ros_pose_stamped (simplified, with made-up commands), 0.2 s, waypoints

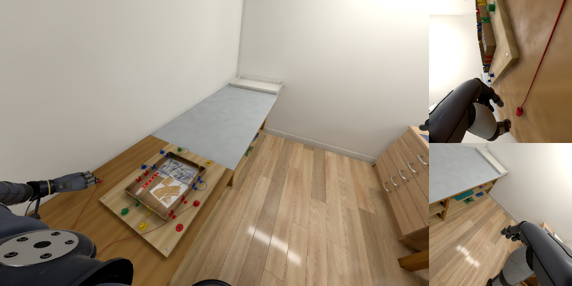R 460 -309 1279, 0 0 -100, 100 0 0, 96, tips 15 -12 123, 21 106 124, 4 106 125, -13 107 122, -28 104 102. L 321 738 852, 71 33 -62, -43 90 0, 14, tips 15 -26 125, 15 -67 126, 7 -43 74, -10 -41 66, -22 -40 59. Base. Head 20 40. Camera 130 29 1443, 72 26 -64, 34 -94 0
right_pose: {position: {x: 0.4600, y: -0.3092, z: 1.2793}, orientation: {x: -0.707, y: -0.707, z: 0.000, w: 0.000}}
right_gripper: {position: 0.0960}
right_thumb: {thumb_x: 0.0149, thumb_y: -0.0120, thumb_z: 0.1231}
right_index: {index_x: 0.0211, index_y: 0.1056, index_z: 0.1242}
right_middle: {middle_x: 0.0039, middle_y: 0.1063, middle_z: 0.1253}
right_ring: {ring_x: -0.0125, ring_y: 0.1067, ring_z: 0.1216}
right_little: {little_x: -0.0282, little_y: 0.1044, little_z: 0.1022}
left_pose: {position: {x: 0.3210, y: 0.7384, z: 0.8522}, orientation: {x: -0.198, y: 0.878, z: 0.094, w: 0.426}}
left_gripper: {position: 0.0139}
left_thumb: {thumb_x: 0.0149, thumb_y: -0.0263, thumb_z: 0.1245}
left_index: {index_x: 0.0153, index_y: -0.0674, index_z: 0.1257}
left_middle: {middle_x: 0.0067, middle_y: -0.0431, middle_z: 0.0738}
left_ring: {ring_x: -0.0100, ring_y: -0.0407, ring_z: 0.0657}
left_little: {little_x: -0.0218, little_y: -0.0395, little_z: 0.0590}
base: {forward: 0.0000, left: 0.0000, turn_left: 0.000}
head: {pan: 0.347, tilt: 0.698}

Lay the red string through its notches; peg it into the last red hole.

right_pose: {position: {x: 0.4601, y: -0.3090, z: 1.2792}, orientation: {x: -0.707, y: -0.707, z: 0.000, w: 0.000}}
left_pose: {position: {x: 0.3247, y: 0.7399, z: 0.8431}, orientation: {x: -0.199, y: 0.877, z: 0.095, w: 0.426}}
left_gripper: {position: 0.0135}
left_thumb: {thumb_x: 0.0151, thumb_y: -0.0265, thumb_z: 0.1248}
left_index: {index_x: 0.0152, index_y: -0.0671, index_z: 0.1257}
left_middle: {middle_x: 0.0066, middle_y: -0.0433, middle_z: 0.0733}
left_ring: {ring_x: -0.0101, ring_y: -0.0407, ring_z: 0.0658}
left_little: {little_x: -0.0211, little_y: -0.0395, little_z: 0.0582}
